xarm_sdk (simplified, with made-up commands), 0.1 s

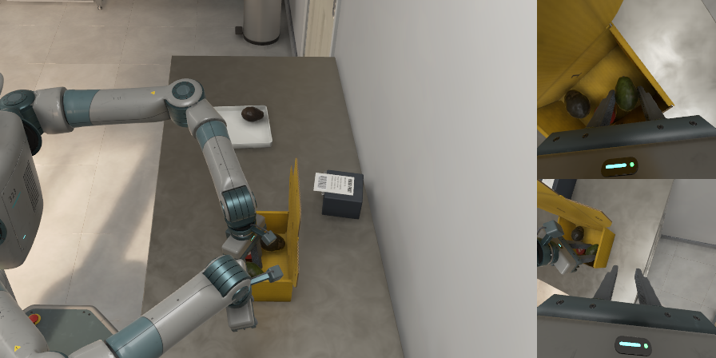R 673 -275 186, 18 37 -91, 17 -93 -34, 40. L 678 -59 37, 14 0 -99, -51 -86 -7, 52. Base. Camera 657 -1040 1316, 4 72 -69, 100 -1 4
right.set_servo_cartesian([672.6, -274.7, 186.3, -159.6, -13.0, 5.5])
right.set_gripper_position(265)
left.set_servo_cartesian([678.0, -59.1, 37.4, -176.0, -6.8, -31.3])
left.set_gripper_position(344)
base.move(0.0, 0.0, 0.0)

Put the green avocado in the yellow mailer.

right.set_servo_cartesian([672.4, -275.3, 186.2, -159.6, -12.9, 5.5])
left.set_servo_cartesian([677.4, -58.3, 29.3, -175.9, -7.0, -31.3])
left.set_gripper_position(329)
